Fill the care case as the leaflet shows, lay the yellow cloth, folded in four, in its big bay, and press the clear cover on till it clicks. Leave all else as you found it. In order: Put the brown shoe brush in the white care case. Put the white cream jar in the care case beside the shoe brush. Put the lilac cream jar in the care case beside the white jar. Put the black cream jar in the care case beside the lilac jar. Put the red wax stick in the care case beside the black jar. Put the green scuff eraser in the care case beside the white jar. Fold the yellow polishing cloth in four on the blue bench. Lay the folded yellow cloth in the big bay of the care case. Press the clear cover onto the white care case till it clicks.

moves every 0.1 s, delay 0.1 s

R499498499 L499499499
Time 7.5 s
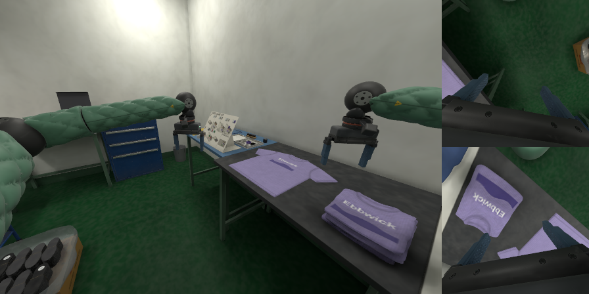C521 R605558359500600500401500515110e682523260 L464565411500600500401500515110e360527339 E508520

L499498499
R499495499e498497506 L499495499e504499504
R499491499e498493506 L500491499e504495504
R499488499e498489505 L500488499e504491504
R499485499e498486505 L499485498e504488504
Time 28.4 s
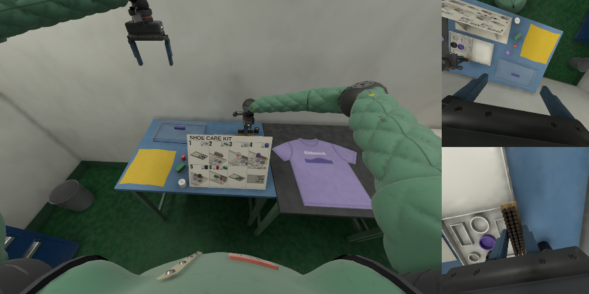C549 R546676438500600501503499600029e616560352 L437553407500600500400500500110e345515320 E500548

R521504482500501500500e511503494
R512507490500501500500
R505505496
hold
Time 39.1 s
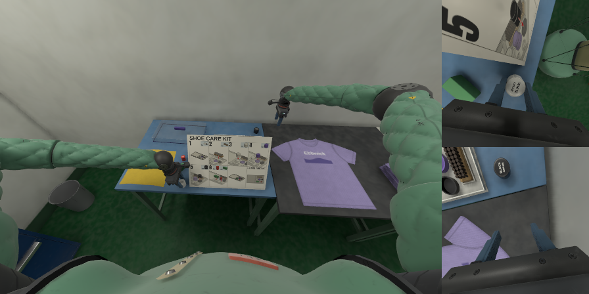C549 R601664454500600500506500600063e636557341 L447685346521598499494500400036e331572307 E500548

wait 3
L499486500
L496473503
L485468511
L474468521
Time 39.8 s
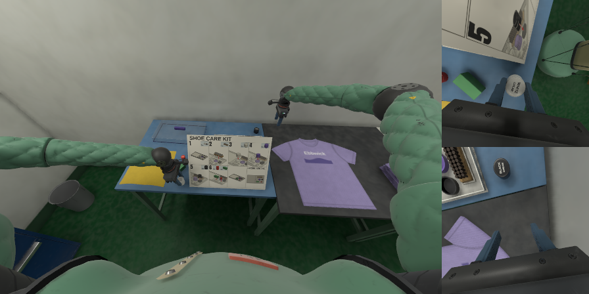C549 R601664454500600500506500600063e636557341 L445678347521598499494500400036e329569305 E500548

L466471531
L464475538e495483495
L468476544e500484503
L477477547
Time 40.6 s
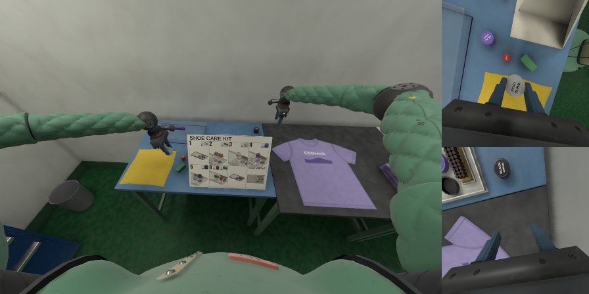C549 R601664454500600500506500600063e636557341 L428658385521598498494499400036e328557305 E500548

L542494540
L548498534
L551500529
L552501527e549508544
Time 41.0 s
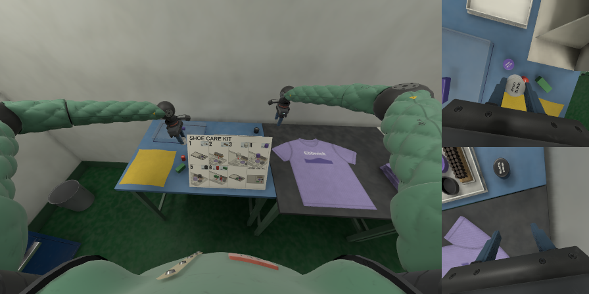C549 R601664453500600500506500600063e636557341 L447657402521598498494499400036e343558323 E500548

L553502527
L553502527
L553503526
L553504523
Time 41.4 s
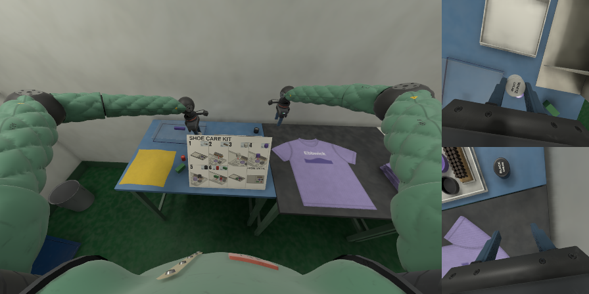C549 R601664453500600500506500600063e636557341 L470658415521598498494499400036e361560339 E500548

L553506519e556512530
L553507514
L551509509
L549512504
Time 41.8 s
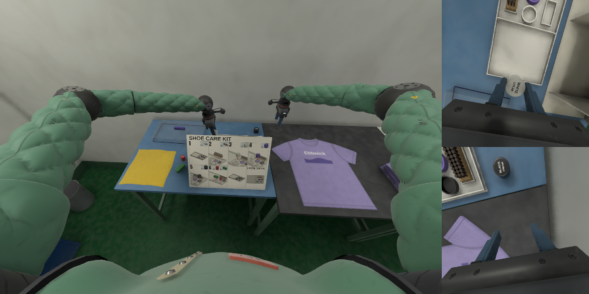C549 R601664453499600500506500600063e636556340 L493662422521598498494499400036e382563351 E500548

L548513499
L547514496
L544515493
L544516490
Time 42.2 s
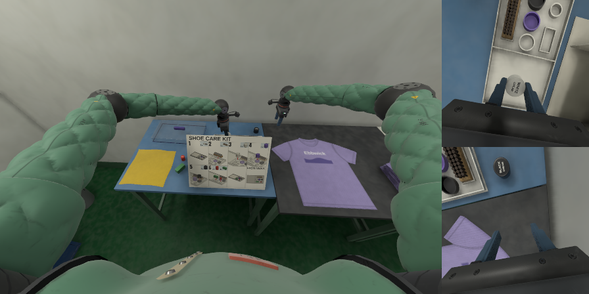C549 R601664453499600500506500600063e635556340 L514668422521598498494500400036e400569357 E500548

L544516490e547517507
L542514491
L534511492
L524509493
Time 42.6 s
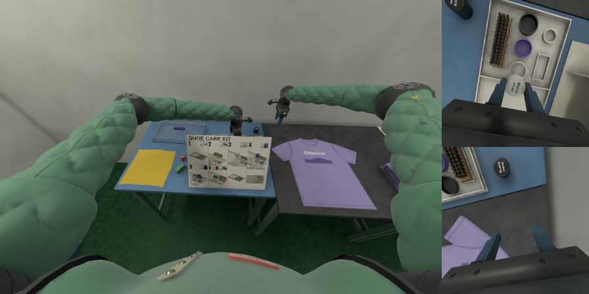C549 R600664453499600500506500600063e635556340 L533676419521598498494500400036e417574360 E500548

L512504496
L503499498
hold
hold
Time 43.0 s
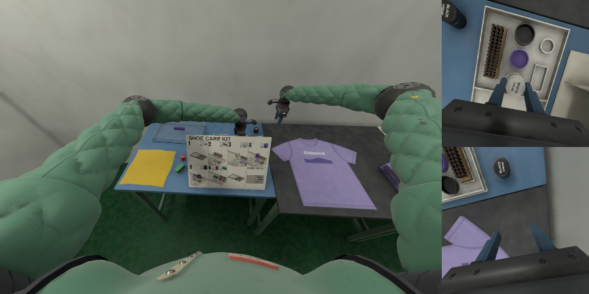C549 R600664453500600500506500600063e635556340 L538678417521598499494500400036e423576360 E500548

hold
hold
hold
L498498499
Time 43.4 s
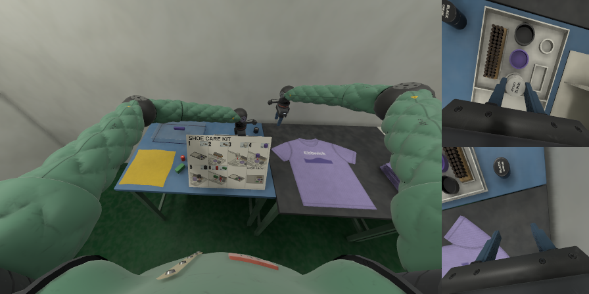C549 R600664453499600500506500600063e635556340 L538678417521598499494500400036e423576360 E500548

hold
hold
hold
hold
L499504499
